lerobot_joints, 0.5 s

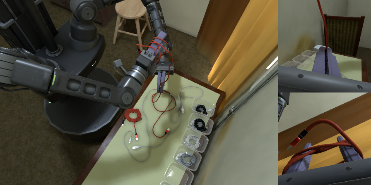R joints 5 33 18 102 82 67 -33, 518 121 509, 1 99 14, 17 -14 97, 59. L joints 60 62 47 106 46 42 26, 568 75 256, 39 -92 -3, -91 -38 -18, 3. Torso joints 369. Camera 719 -361 1045, -25 41 -87, 86 52 0
{"right_j1.pos": 4.7, "right_j2.pos": 33.5, "right_j3.pos": 17.7, "right_j4.pos": 102.2, "right_j5.pos": 81.8, "right_j6.pos": 67.2, "right_j7.pos": -32.7, "right_grip.pos": 54, "left_j1.pos": 60.3, "left_j2.pos": 62.0, "left_j3.pos": 47.4, "left_j4.pos": 105.6, "left_j5.pos": 46.1, "left_j6.pos": 42.0, "left_j7.pos": 26.3, "left_grip.pos": 3, "t1.pos": 369.5}

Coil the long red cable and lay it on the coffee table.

{"right_j1.pos": 5.3, "right_j2.pos": 26.0, "right_j3.pos": 20.3, "right_j4.pos": 116.0, "right_j5.pos": 102.1, "right_j6.pos": 55.8, "right_j7.pos": -49.7, "right_grip.pos": 54, "left_j1.pos": 94.5, "left_j2.pos": 60.4, "left_j3.pos": 78.5, "left_j4.pos": 133.2, "left_j5.pos": 52.6, "left_j6.pos": 19.0, "left_j7.pos": -12.0, "left_grip.pos": 0, "t1.pos": 369.7}
